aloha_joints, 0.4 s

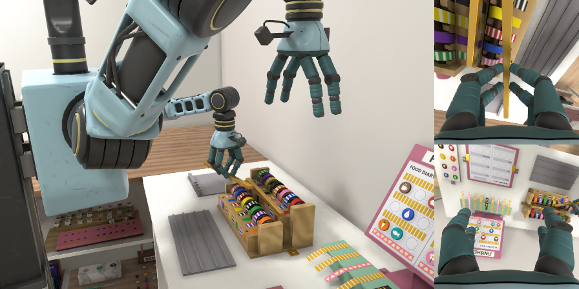R joints -11 133 36 104 -44 95 125, 393 -267 416, 0 0 -100, 0 100 0, 112, tips 19 -66 131, 19 66 131, -19 66 131, -19 -66 131. L joints 63 35 -65 104 70 -103 68, 455 122 137, 0 0 -100, -100 -10 0, 6, tips 19 11 130, 19 -11 131, -19 -11 131, -19 11 131. Torso joints 709. Base. Camera -15 -735 532, 44 85 -30, 88 -47 -3
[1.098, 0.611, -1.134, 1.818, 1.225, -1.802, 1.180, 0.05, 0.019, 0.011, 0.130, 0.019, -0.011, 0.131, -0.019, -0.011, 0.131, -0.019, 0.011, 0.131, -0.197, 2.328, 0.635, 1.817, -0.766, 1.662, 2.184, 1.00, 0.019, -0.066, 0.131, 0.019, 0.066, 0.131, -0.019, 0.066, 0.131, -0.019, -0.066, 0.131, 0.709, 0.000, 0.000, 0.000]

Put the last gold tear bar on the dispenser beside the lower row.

[1.093, 0.372, -1.276, 1.750, 1.149, -1.745, 1.078, 0.00, 0.019, -0.005, 0.122, 0.019, 0.015, 0.117, -0.019, 0.012, 0.117, -0.019, -0.013, 0.118, -0.197, 2.328, 0.635, 1.816, -0.765, 1.662, 2.184, 1.00, 0.019, -0.066, 0.131, 0.019, 0.066, 0.131, -0.019, 0.066, 0.131, -0.019, -0.066, 0.131, 0.709, 0.000, 0.000, 0.000]
